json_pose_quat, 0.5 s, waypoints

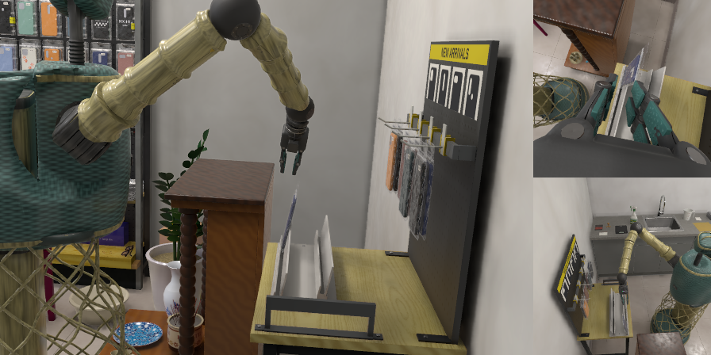R 700 -49 332, 7 49 -87, 93 -34 -11, 26. Base. Camera 96 -1779 717, 28 93 -23, 96 -28 5
{"arm": {"position": [0.700, -0.049, 0.332], "rotation": [0.188, -0.801, -0.541, -0.172], "gripper": 0.026}, "base": [0.000, 0.000, 0.000]}

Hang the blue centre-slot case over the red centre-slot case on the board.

{"arm": {"position": [0.695, -0.026, 0.314], "rotation": [0.191, -0.800, -0.540, -0.175]}}
